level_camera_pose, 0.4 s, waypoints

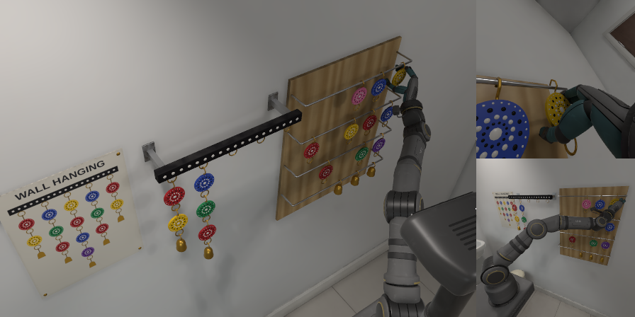R 495 852 1279, -55 0 84, 64 -64 42, 36, tips 13 14 104, 18 64 105, 4 60 105. Base. Camera 2167, 0 69 72, 100 -1 0
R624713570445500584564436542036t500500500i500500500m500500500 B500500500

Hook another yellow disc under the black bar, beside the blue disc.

R630712556445500584564435542032t501503500i500498500m500499500
